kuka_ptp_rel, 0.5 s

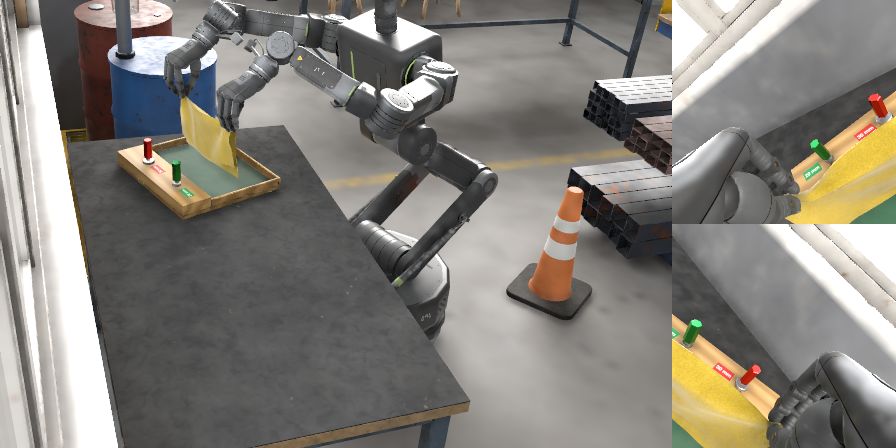R joints 111 28 -76 82 -121 79 -129, 680 -109 192, 17 1 -99, 98 5 17, 0, tips 15 32 123, 21 45 124, 4 44 124, -13 47 122, -28 49 109. L joints 107 26 -68 82 54 -83 48, 680 106 193, 17 -1 -98, -98 5 -17, 0, tips 15 -36 126, 21 -49 125, 4 -49 127, -13 -47 122, -28 -49 109. Torso joints 151. Base. Camera 1705 1653 1074, -57 -63 -53, -77 64 8

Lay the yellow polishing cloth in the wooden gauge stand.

R: PTP_REL {A1 -3.27, A2 -4.23, A3 -1.50, A4 -11.71, A5 -1.63, A6 -7.51, A7 -5.23}
L: PTP_REL {A1 -2.91, A2 -4.87, A3 -1.13, A4 -12.24, A5 -2.65, A6 7.86, A7 -4.96}
L: GRIP(0.3)
